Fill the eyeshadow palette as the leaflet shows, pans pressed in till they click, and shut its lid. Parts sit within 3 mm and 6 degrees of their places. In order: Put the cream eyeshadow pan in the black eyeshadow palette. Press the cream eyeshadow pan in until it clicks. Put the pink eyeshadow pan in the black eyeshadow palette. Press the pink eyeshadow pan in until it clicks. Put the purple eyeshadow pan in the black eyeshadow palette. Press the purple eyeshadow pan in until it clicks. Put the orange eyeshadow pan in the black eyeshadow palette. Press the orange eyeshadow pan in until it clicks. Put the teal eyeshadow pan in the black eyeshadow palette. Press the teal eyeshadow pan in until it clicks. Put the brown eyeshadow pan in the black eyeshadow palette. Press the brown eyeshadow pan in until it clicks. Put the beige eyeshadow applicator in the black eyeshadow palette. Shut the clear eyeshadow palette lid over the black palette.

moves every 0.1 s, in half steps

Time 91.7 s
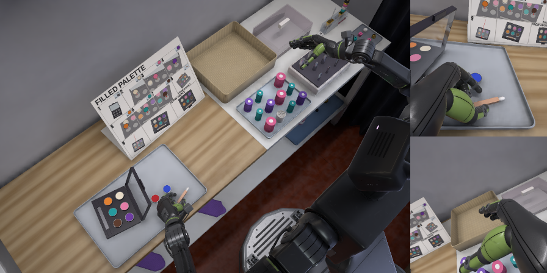C563 R587766473417552480481506598096t515488623i521606624m504606625r487607622l472604602e696774432 L481834359538572558584500445013t515473624i515434625m506457575r490460566l478461559e506767253

L498502500
hold
hold
hold
L500500498
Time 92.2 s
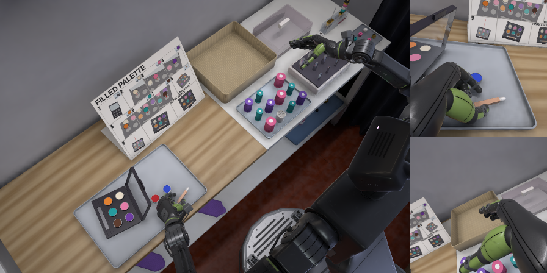C563 R587766473417552480481506598096t515488623i521606624m504606625r487607622l472604602e696774432 L481834359538572558584500446013t515473624i515434625m506457575r490460566l478461559e506768253

L500502498
L500504498
L500506500
L502506500
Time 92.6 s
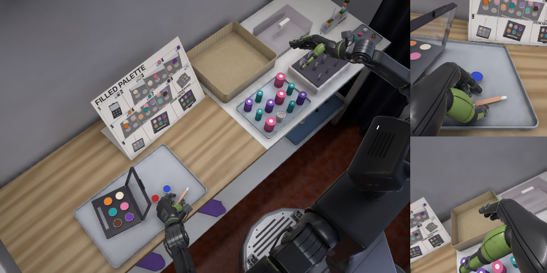C563 R587766473417552480481506598096t515488623i521606624m504606625r487607622l472604602e696774432 L480836359538572558584500446013t515473624i515434625m506457575r490460566l478461559e506769253

L502504500
L502504500
L500506500
L500498500
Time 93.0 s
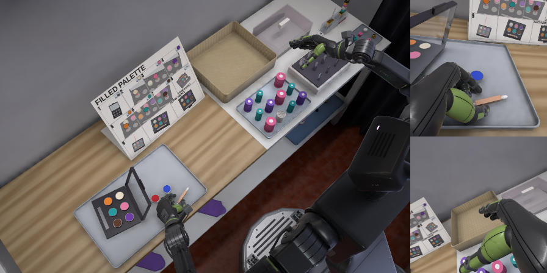C563 R587766473417552480481506598096t515488623i521606624m504606625r487607622l472604602e696774432 L480836359538572558584500446013t516474624i515434625m506457575r490460566l478461559e506769253

hold
hold
hold
L502498498
hold
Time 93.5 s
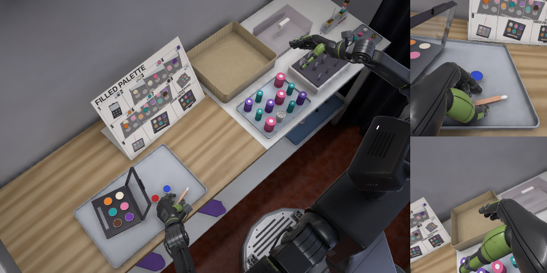C563 R587766473417552480481506598096t515488623i521606624m504606625r487607622l472604602e696774432 L481836359538572558584500446013t515473624i515434625m506457575r490460566l478461559e506769253

hold
L504498498
L506500498t500496500i500504500
Lt500495500i500505500
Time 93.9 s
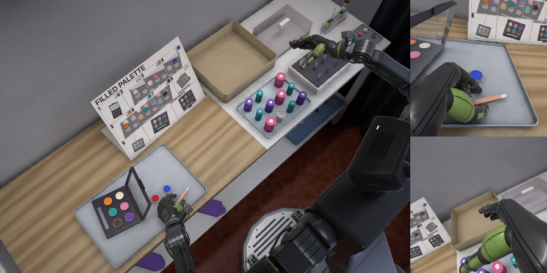C563 R587766473417552480481506598096t515488623i521606624m504606625r487607622l472604602e696774432 L481836359538572558584500446012t515473624i515434625m506457575r490460566l478461559e506769253

Lt500495500i500505500
Lt500495500i501505500
Lt500495500i501505500
Lt499495500i500505500
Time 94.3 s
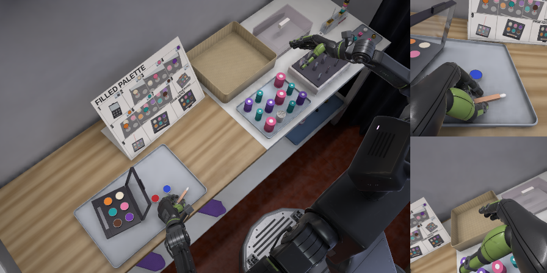C563 R587766473417552480481506598096t515488623i521606624m504606625r487607622l472604602e696774432 L481836359538572558584500446004t516468625i516441626m506457575r490460566l478461559e506769253

Lt499494500i500505500
Lt499494500i500506500
Lt500495499i501504499m500500499
Lt500492497i501507497m500500497r500499498l501499498
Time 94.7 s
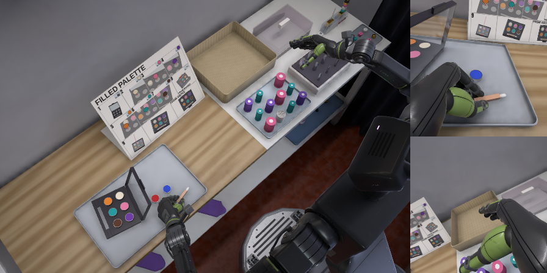C563 R587766473417552480481506598096t515488623i521606624m504606625r487607622l472604602e696774432 L481836359538572558584500446000t516465626i516444627m506457574r490460566l478461559e506769253

L502500500r500500497
Lt500494497i501504497m500500497l501500497
Lt500495498i501504498m500500497r500500497l500500498
Lm500500497l500500498
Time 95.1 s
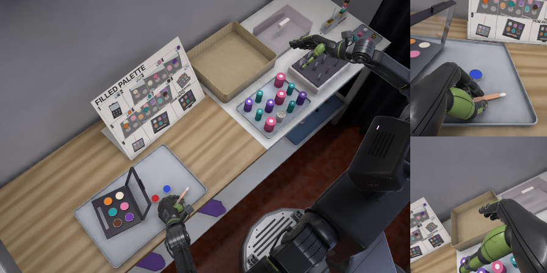C563 R587766473417552480481506598096t515488623i521606624m504606625r487607622l472604602e696774432 L482836359538572558584500446000t516465624i516444625m506456571r490460563l479461556e506769253

Lm500500497r500499498
hold
hold
L500498500
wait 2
L504486498
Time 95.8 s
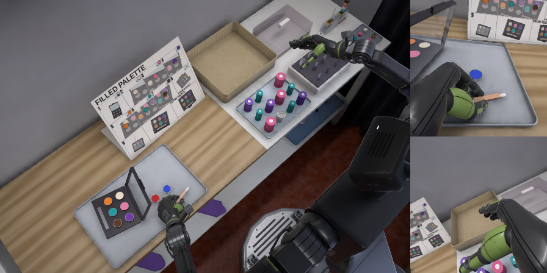C563 R587766473417552480481506598096t515488623i521606624m504606625r487607622l472604602e696774432 L481836359538572558584500446000t516465624i516443626m506456568r490459561l479460555e506769253

L508468496
L510444490500496500500
L510428486500492500500
L504422486500488500500
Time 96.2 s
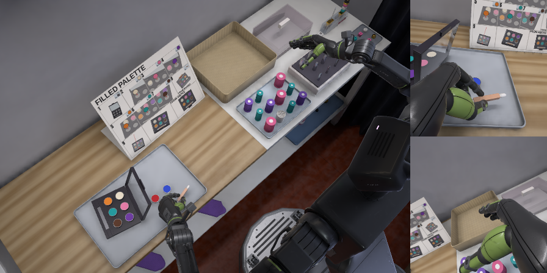C563 R587766473417552480481506598096t515488623i521606624m504606625r487607622l472604602e696774432 L483824357535572560586500449000t516465624i516443626m506456568r490459561l479460555e507760250

L500424490500486500500
L492422490500484498500
L476414484502476498500
L460410478502468500500
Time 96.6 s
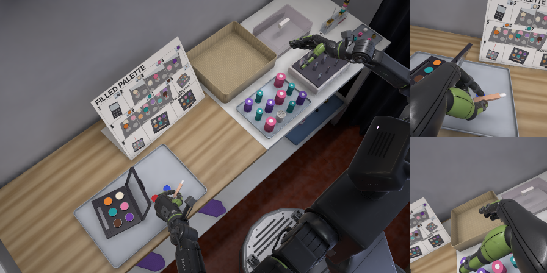C563 R587766473417552480481506598096t515488623i521606624m504606625r487607622l472604602e696774432 L478806354525572565593500463000t516465624i516443626m506456568r490459561l479460555e508742248

L446422474502464500500
L436442474502464498500e512460498
L424460472502462498500
L418480472500462500500
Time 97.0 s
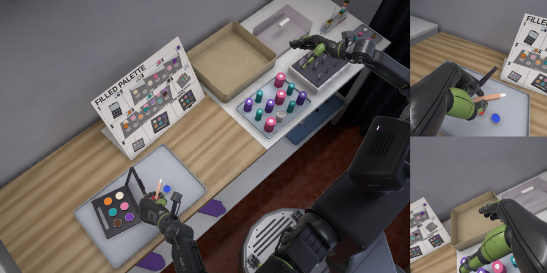C563 R587766473417552480481506598096t515488623i521606624m504606625r487607622l472604602e696774432 L463795348507572570600500490000t516465624i516443626m506456568r490459561l479460555e511733247

L410496470500464500500
L410514466500464500500
L410528466502464500500
L412538468500466502500
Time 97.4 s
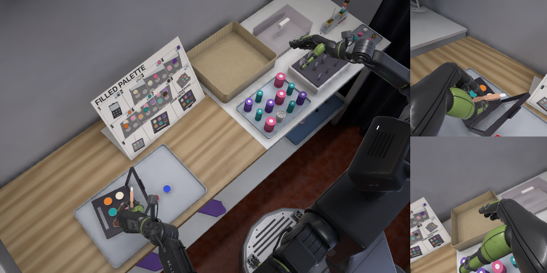C563 R587766473417552480481506598096t515488623i521606624m504606625r487607622l472604602e696774432 L442799342488571569599500517000t516465624i516443626m506456568r490459561l479460555e508743248

L416548470500468500500
L418556472500470500500
L424566476498470502500t501495499i501506498r500499499l500499499
L430572480498472502500t501494499m500500499
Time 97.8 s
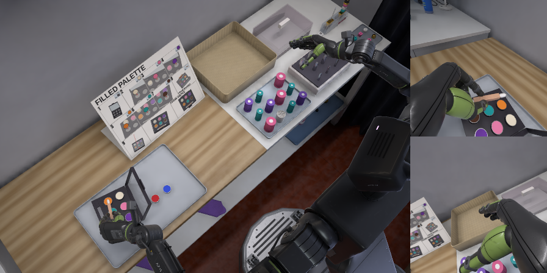C563 R587766473417552480481506598096t515488623i521606624m504606625r487607622l472604602e696774432 L424812336473572565592500538000t516465624i516444625m506456568r490459561l478460555e505764253

L442570488498478500500i501507498r500499498l500499499
L458564496498484500500m500500498l501500499
L476550504500490502500
L490534506500494502500r500500499
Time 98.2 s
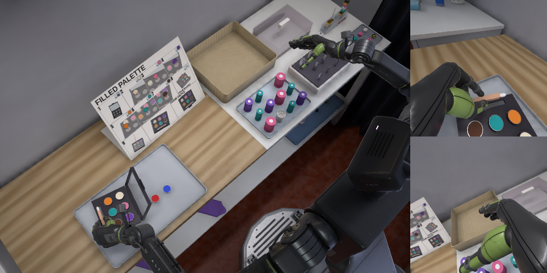C563 R587766473417552480481506598096t515488623i521606624m504606625r487607622l472604602e696774432 L415825335467572561588499548000t516465625i516444626m506456566r490458559l479459554e505779261

L496514504i501506498
Lt500496498i500504498m500500501
Lr500500501l500500501
Lt501496499
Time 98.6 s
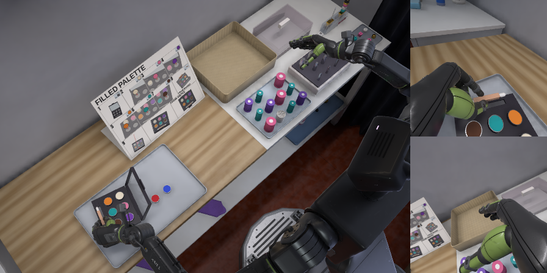C563 R587766473417552480481506598096t515488623i521606624m504606625r487607622l472604602e696774432 L415826335466572561587500548000t516465624i516444625m506456567r490458559l479459554e505781263

Lm500500501
hold
L500502502496500498500
L498508508492500496500
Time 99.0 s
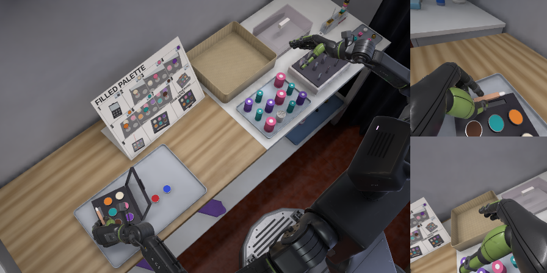C563 R587766473417552480481506598096t515488623i521606624m504606625r487607622l472604602e696774432 L414827336467574559587500548000t516465625i516444625m506456568r490458560l478459554e504782264

L498514514490500496500
L498518514492500494500
L498516508494500496500
L500510502
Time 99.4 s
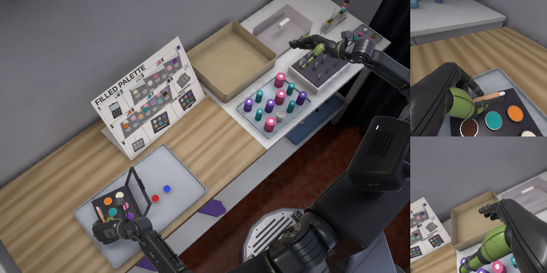C563 R587766473417552480481506598096t515488623i521606624m504606625r487607622l472604602e696774432 L414831338469578555588500548000t516465625i516444625m506456568r490458560l478459554e503784268

L502508500
L502506500500500500500
L502504498
L502500498
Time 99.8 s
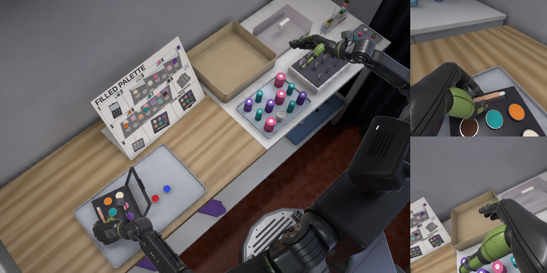C563 R587766473417552480481506598096t515488623i521606624m504606625r487607622l472604602e696774432 L414833338470578555588500548000t516465625i516444625m506456568r490458560l478459554e503785269

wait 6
L502500498
L502502498
Lt500495498r500500501
Lt500496499i501503499
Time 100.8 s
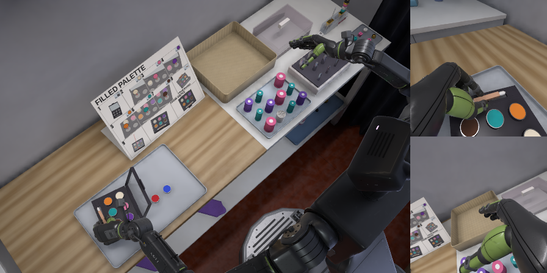C563 R587766473417552480481506598096t515488623i521606624m504606625r487607622l472604602e696774432 L414833338470578555588500548000t516465625i516444625m506456568r490458560l478459554e504785269

L502498500t500499500i500501500r500501500
Lt500501500i500499500r500500499
Lt500503500i499497500
Lt500505500i499496500
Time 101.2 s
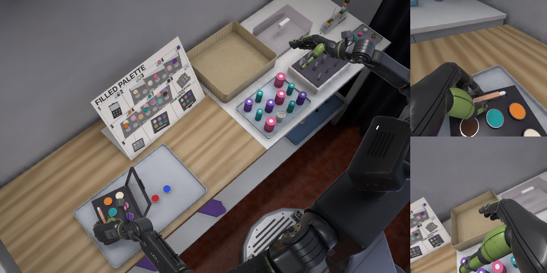C563 R587766473417552480481506598096t515488623i521606624m504606625r487607622l472604602e696774432 L414834338470578555588500548002t516466625i516442625m506456568r490459560l478459554e504785269

hold
Lm500500501r500500501l500500501
Lt500501500
hold
L502496498i500499500m500500502r500500502l500500501
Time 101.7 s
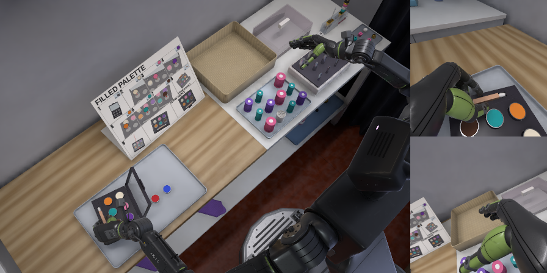C563 R587766473417552480481506598096t515488623i521606624m504606625r487607622l472604602e696774432 L414834338470578555588500548008t516470625i515439625m507456569r490458561l478459555e504785269

L502492498t499499500r500501503l500500502
L500486498i500499500m500500502r500502503
L502482498i500499500m500500502r500501503l500500502
L506476494m500500502e496480488
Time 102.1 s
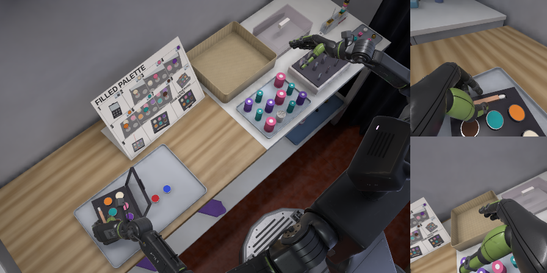C563 R587766473417552480481506598096t515488623i521606624m504606625r487607622l472604602e696774432 L414831338469578555587500548007t515469625i516438625m507456571r490460564l478460557e503785268

L508472490m500500502r500500502l501501502
L506478490m500500502
hold
hold
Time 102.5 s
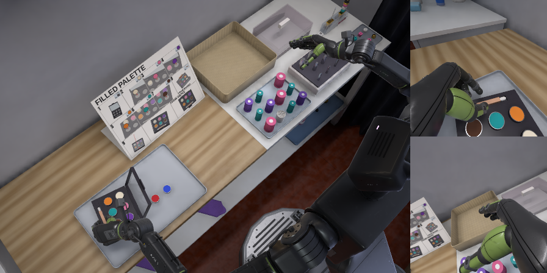C563 R587766473417552480481506598096t515488623i521606624m504606625r487607622l472604602e696774432 L415828336469578555588500548008t515469625i516437625m507456574r490460566l479461559e503781266

Lm500500501
L502496500t500494500i500505500
L504486498498502498500
L508474498496506498500t500494500i501505500
L514468502490512496500t500494500i501506500
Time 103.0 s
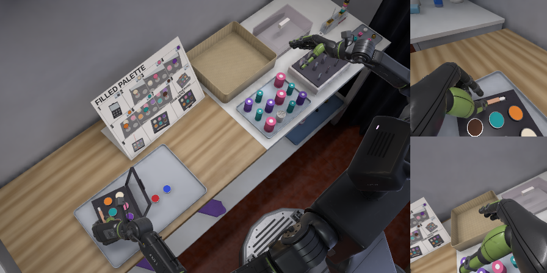C563 R587766473417552480481506598096t515488623i521606624m504606625r487607622l472604602e696774432 L416825336472579554589500546000t515463625i516442626m507456574r490460566l479461559e503779265

L518468506484516492500t500495500i501505500
L520466514480520490500t500494500i501506500
L522466518478524490500t500496499i500504499
L526470520476526492500t500492497i501508497m500500498r500499498l500500499
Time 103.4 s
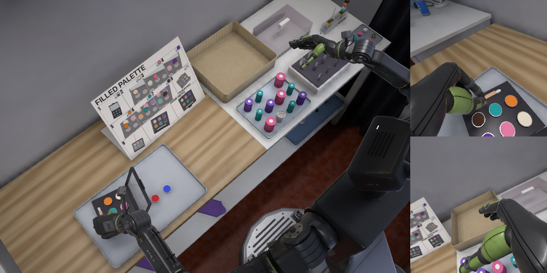C563 R587766473417552480481506598096t515488623i521606624m504606625r487607622l472604602e696774432 L421819339486589544595500531000t515459625i517447626m507456574r490460566l479461559e501775265

L526470520476524492500t501487495i502513495m500500497r500500497l500500497
L528470522474524492500t500494498i501505498m500500497
L528468522474524494500i501505499m500500497r500500497
L530466522474524496500t501496499i501504499m500500497r500500497l500499498
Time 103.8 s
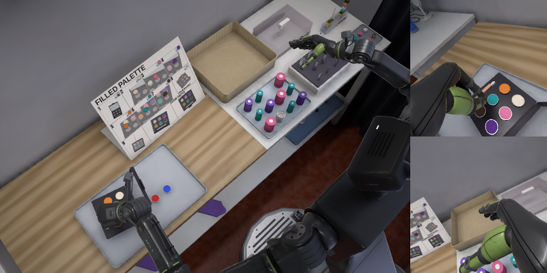C563 R587766473417552480481506598096t515488623i521606624m504606625r487607622l472604602e696774432 L427813343496596528599500514000t515458624i517447626m507456570r490460562l479460556e498773269

L534466524474524498500m500500497r500499498
L536464524474524498500
L538462524474524498500
L542460524474524500500t500496498
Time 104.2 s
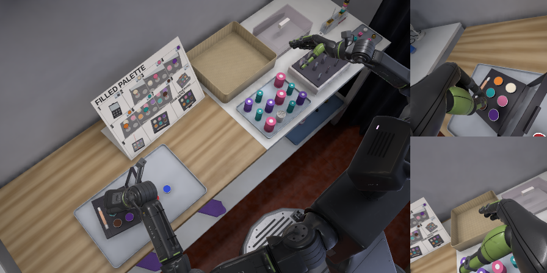C563 R587766473417552480481506598096t515488623i521606624m504606625r487607622l472604602e696774432 L435805347500600508600500496000t515459625i517448626m507456568r491459561l478459555e496771274

L544460526472524502500
L544464526472522502500
L546468528474524502500
L546474528474524504500
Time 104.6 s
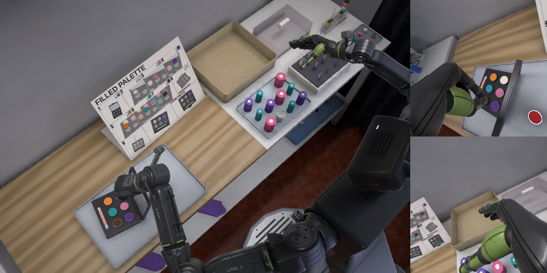C563 R587766473417552480481506598096t515488623i521606624m504606625r487607622l472604602e696774432 L444798352497599488598500478000t515459624i517448626m507456568r491459561l478459555e494770281

L544480528474524506500
L542486530476524508500i500503499e492492530
L538492528476524508500
L536498528476526508500
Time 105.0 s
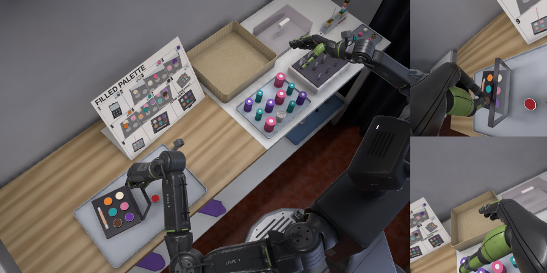C563 R587766473417552480481506598096t515488623i521606624m504606625r487607622l472604602e696774432 L453796358487595471592500461000t515459624i517448626m507456568r491459561l478459555e492769288

L532504526478526510500
L528510524478526510500
L526516524478526512500
L522522522480526514500
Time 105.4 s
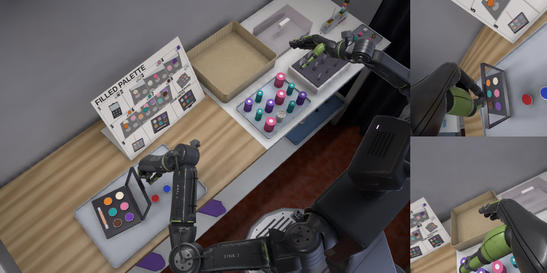C563 R587766474417552480481506598096t515488623i521606624m504606625r487607622l472604602e696774432 L458798363472587460582500443000t515459624i517448626m507456568r491459561l478459555e492770293

L518526520482526514500
L508534514482524514500
L498542506484522514500
L486544496490516510500t500496499
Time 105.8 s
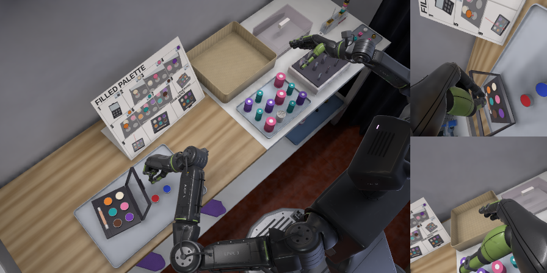C563 R587766474417552480481506598096t515488623i521606624m504606625r487607622l472604602e696774432 L458806366456578456571500430000t515459624i517448626m507456568r491459561l478459555e492773294

L476538488494510506500
L466514480
L458490474
L450476470
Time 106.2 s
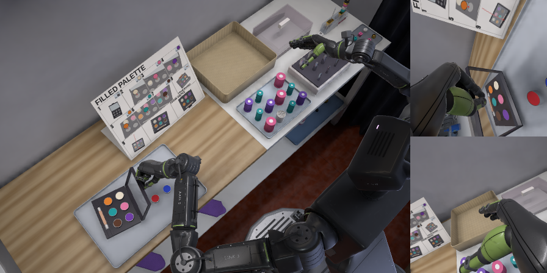C563 R587766474417552480481506598096t515488623i521606624m504606625r487607622l472604602e696774432 L450808362454577455569500428000t515459624i517448626m507456568r491459561l478459555e493773290

L442474466e496472472
L436480462t501497498e498476472
L436490462i501503499
L438502462
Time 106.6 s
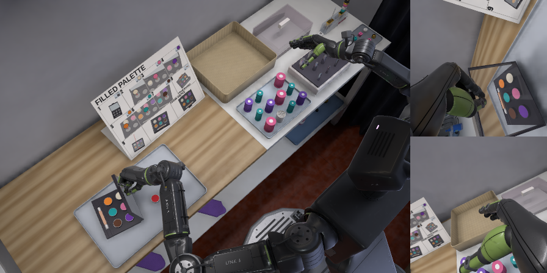C563 R587766473417552480481506598096t515488623i521606624m504606625r487607622l472604602e696774432 L437805355454577455569499428000t515460624i517448626m507456568r491459561l478459555e492769285

L436508462t500496499
L438520464t500496499i500502499
L444528464
L448538466
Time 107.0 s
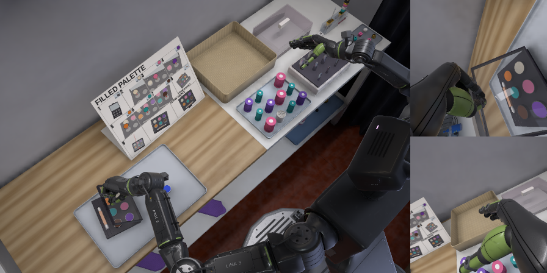C563 R587766473417552480481506598096t515488623i521606624m504606625r487607622l472604602e696774432 L423811348454577455570499428000t515459624i517448625m507456568r491459561l478459555e493769282

L452544470
L460552476502502502500
L466556480
L476546484
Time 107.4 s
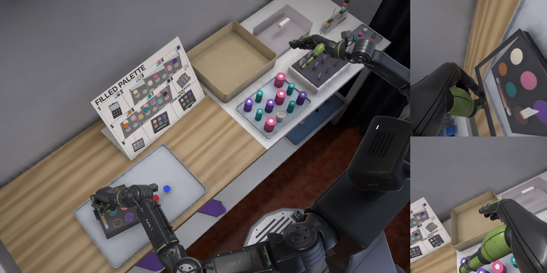C563 R587766473417552480481506598096t515488623i521606624m504606625r487607622l472604602e696774432 L414823343454577455569500428000t515459624i517448625m507456568r491459561l478459555e494772283

L486536490
L494526494
L496522496
L498518496
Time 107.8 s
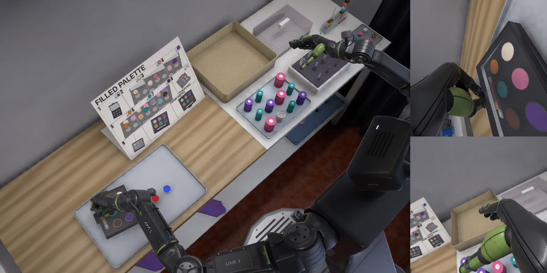C563 R587766473417552480481506598096t515488623i521606624m504606625r487607622l472604602e696774432 L413829342454577456569500428000t515459624i517447625m507456568r491459561l478459555e494775284

L498516498
L500508498
hold
hold
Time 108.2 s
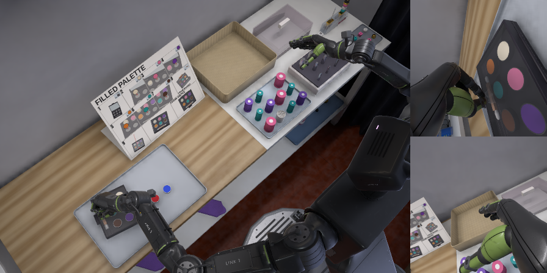C563 R587766473417552480481506598096t515488623i521606624m504606625r487607622l472604602e696774432 L412830342454577456569500427000t515459624i517447625m507456568r491459561l478459555e494776284

L504488498t500501500i500499500m500500501
L508476498t500516502i499484503m500500503r500500502l500500501e496484492
L512464496t500533501i499472502m500500505r500500504l500500502
L518462494t500536500i499468500m499500505r500501505
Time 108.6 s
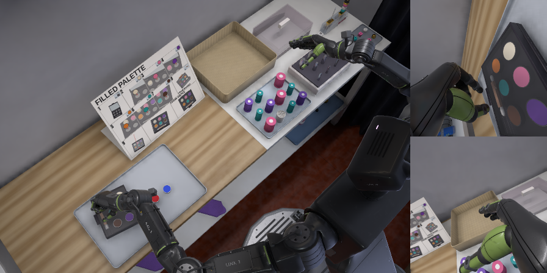C563 R587766473417552480481506598096t515488623i521606624m504606625r487607622l472604602e696774432 L414825341453577456569500427023t515480626i516428628m507456572r491459564l478459556e494773282

L524464494t500525499i499475498r499500502l500500502
L526464494t500511499i499486498r499500502
L526464492i499495499m500500501r500500501
L524466492l500501501
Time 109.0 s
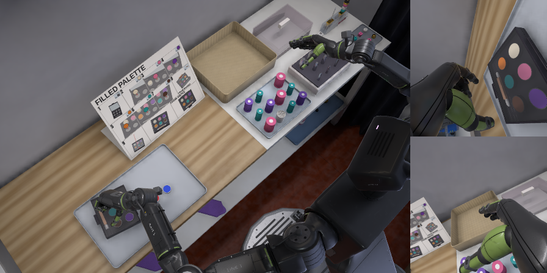C563 R587766473417552480481506598096t515488623i521606624m504606625r487607622l472604602e696774432 L419818340453577456569500427049t515497624i515409626m506456574r490460566l478459558e494770277

L524466494
L524464494t500499500i500501500
L524464494l501500501
L522464494l501501501
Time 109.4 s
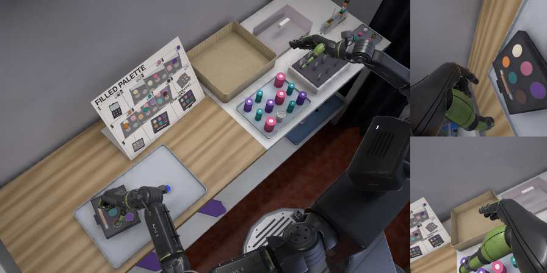C563 R587766473417552480481506598096t515488623i521606624m504606625r487607622l472604602e696774432 L424811339453577456569500427048t515497624i515410626m506456574r490460566l479460559e495767273

L522464494
L522462494
L522464494
L522464492
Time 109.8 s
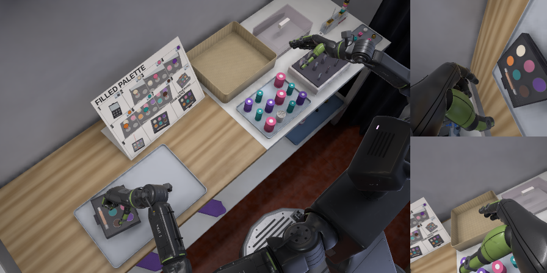C563 R587766473417552480481506598096t515488623i521606624m504606625r487607622l472604602e696774432 L429803337453577456569500427048t515496624i515410626m506456574r490460566l479461559e496764270

L524464494
L524464494
L522468494
L518474494
